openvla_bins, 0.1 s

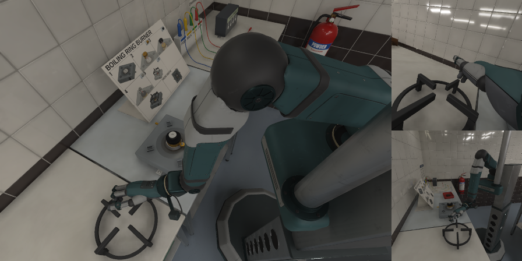R -207 243 595, -48 76 44, -87 -48 -13, 0, tips 64 96 80, 23 81 105, 5 84 111. Base. Camera 705, -3 -58 -81

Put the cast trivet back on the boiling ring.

128 132 135 128 128 128 0 128 128 128 128 128 128 128 128 128 128 128 128
